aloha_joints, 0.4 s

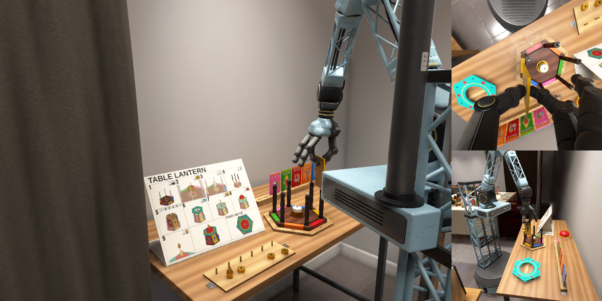R joints -15 21 -20 128 21 34 -107, 557 -5 1054, 2 8 -100, 9 99 8, 0, tips 0 -13 175, 30 95 176, 0 10 177, -30 95 177. Torso joints 602. Base. Camera -551 699 1377, 94 -26 -21, -27 -96 -2
[-0.254, 0.366, -0.353, 2.230, 0.375, 0.589, -1.871, 0.00, 0.000, -0.013, 0.175, 0.030, 0.095, 0.176, 0.000, 0.010, 0.177, -0.030, 0.095, 0.177, 0.602, 0.000, 0.000, 0.000]

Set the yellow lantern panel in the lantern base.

[-0.171, 0.481, -0.265, 2.247, 0.470, 0.464, -1.966, 0.00, 0.000, -0.004, 0.171, 0.030, 0.094, 0.176, 0.000, -0.005, 0.171, -0.030, 0.094, 0.177, 0.602, 0.000, 0.000, 0.000]
